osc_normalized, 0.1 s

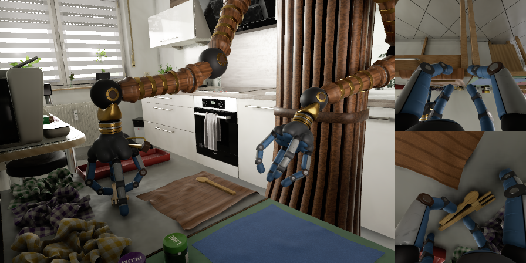R 772 -92 772, 1 0 -100, 97 -25 1, 27, tips 0 -24 163, 122 0 174, 0 23 164, -122 0 174. L 386 156 789, 70 0 -71, -50 71 -49, 56, tips 0 38 179, 38 0 179, 0 -38 179, -37 0 179. Base. Camera 1007 630 1100, -58 -79 -22, -80 60 -5

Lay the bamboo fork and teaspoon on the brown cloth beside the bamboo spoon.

[-0.001, 0.003, 0.020, 0.000, 0.000, 0.000, 0.87, 0.000, 0.000, 0.000, 0.000, 0.000, 0.000, 0.000, 0.000, 0.000, 0.000, 0.000, 0.000, 0.000, 0.000, 0.000, 0.000, 0.000, 0.000, 0.43, 0.000, 0.000, 0.000, 0.000, 0.000, 0.000, 0.000, 0.000, 0.000, 0.000, 0.000, 0.000, 0.000, 0.000, 0.000]
